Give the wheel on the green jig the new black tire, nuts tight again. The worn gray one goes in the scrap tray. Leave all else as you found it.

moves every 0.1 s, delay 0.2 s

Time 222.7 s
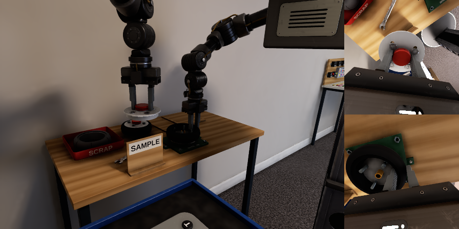C518 R526590482500600500580500559025e561486518 L477549416501600500598499480044e461456363

hold
hold
hold
R500500500
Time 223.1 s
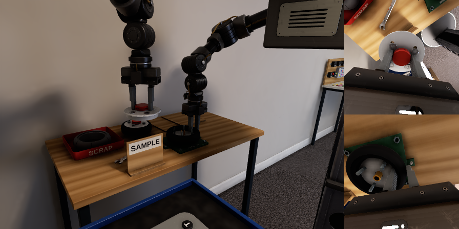C518 R526593482500600500580500559025e561487517 L477549416501600500598499480044e461456363

hold
hold
R500501500500500499511
hold
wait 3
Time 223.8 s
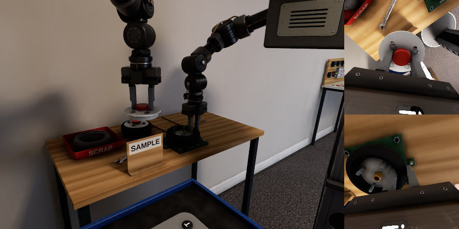C518 R526593482500600500580500560033e561487517 L478549416500600500598500480044e461456363

R501500500
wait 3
R500492500
R500484500
R500476500
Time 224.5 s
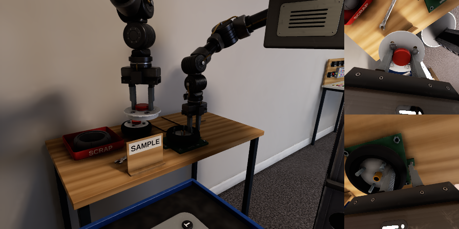C518 R526593482500600500580500559036e561488517 L477549416501600500598500480044e461456363

R501474500
R501476500
R501482500
R501490500500500500500
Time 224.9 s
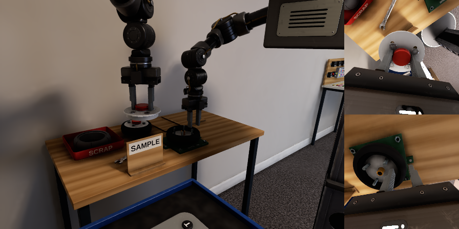C518 R526587482500600500580500560036e560483519 L477549416501600500598499480044e461456363

hold
hold
hold
R500489499 L492499498
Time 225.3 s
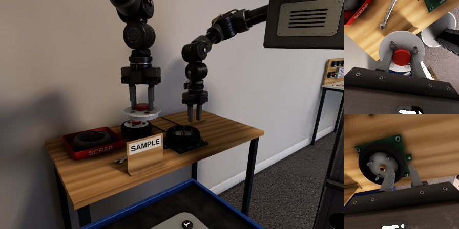C518 R526581482500600500580500559036e560480521 L477549416501600500598499480044e461456363

R501477500500500500534 L483500496
R503463504 L473502494
R508457509 L468504493
R517461521e513470526 L463505492
R527472532e523475534 L461505492
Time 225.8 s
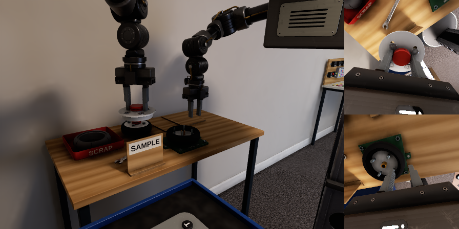C518 R526575482500600500580500559036e560475523 L473549416501600500598499480044e462456361

R534482541e532481539 L461504492
R537486544e537484540 L461504493
R536488544 L461504493
R536489543 L461506491
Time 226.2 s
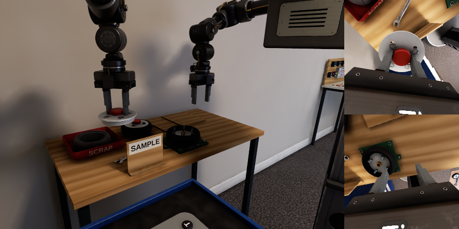C518 R535561493500600500580500559070e569464535 L457552412501600500598499480044e462457358

R535488542 L461508491
R536488542 L464513492500500501500
R536488543 L470520494
R536488543 L478526496
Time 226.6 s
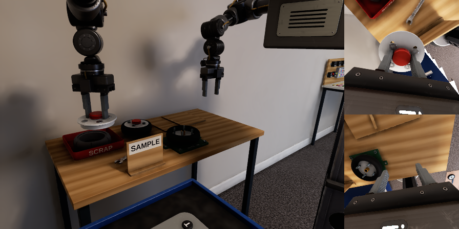C518 R547557508500600500580500559070e585460549 L444554410501600500598499480044e462458359

R535489541e548487520 L488531498
R532489537 L494533499
R525492529 L498535499
R518494521 L500536499
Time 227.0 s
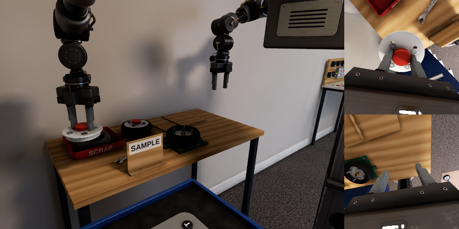C518 R563552526500600500580500559070e605455559 L432564407501600500598499480044e462464364

R509497511 L500536500e503521513
L500536500
L500534501
L500532500
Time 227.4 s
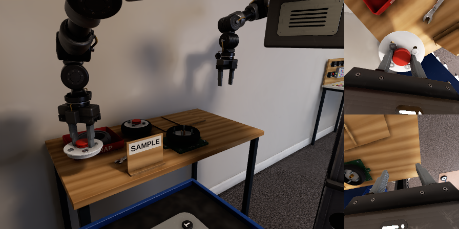C518 R570549535500600500580500559070e617453563 L432578407500600500598500480044e463473368

L501526500
L501520499
L501513500
R501500500 L500510500
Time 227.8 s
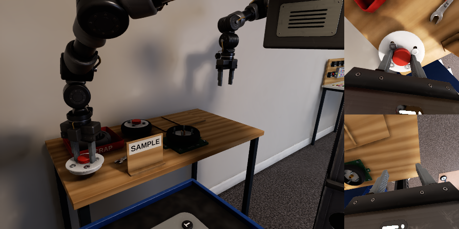C518 R570549535500600500580500559070e616453563 L431591407501600500598499480044e465482374

L500508501
L500507500
hold
hold
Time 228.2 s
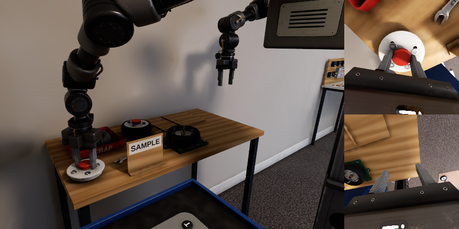C518 R570549535500600500580500559070e617453563 L431596407500600500598500480044e467486376

L501499500
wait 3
L500499500
L500500500
hold
hold
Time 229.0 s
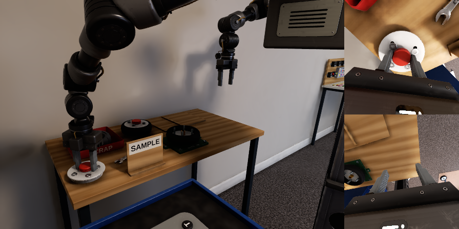C518 R570549535500600500580500559070e617453563 L432597407500600500598500480044e467487376

hold
hold
L500500500
hold
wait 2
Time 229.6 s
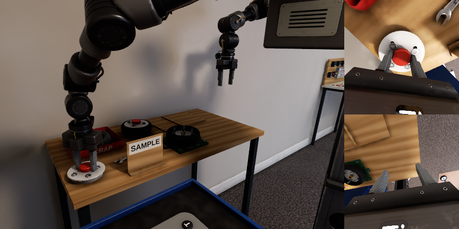C518 R570549535500600500580500559070e617453563 L431598407500600500598500480044e467487377

hold
hold
L500500500
hold
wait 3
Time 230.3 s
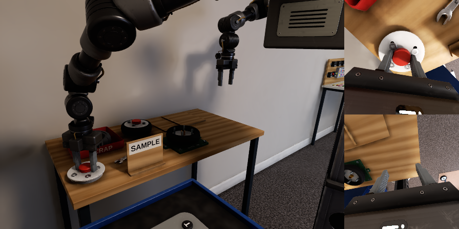C518 R570549535500600500580500559070e617453563 L431598407500600500598500480044e467487377

hold
hold
hold
L500500500
hold
hold
L501501500500500500510
L501501500500500500509
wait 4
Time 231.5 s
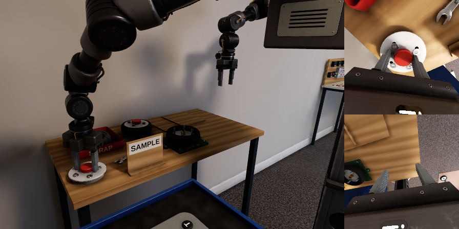C518 R570549535500600500580500559070e617453563 L432598407500600500598500480053e467487377

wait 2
L500491500
L499482499500501500500
L496479497500508500500
L495485493500517500474
L492493490500528500500
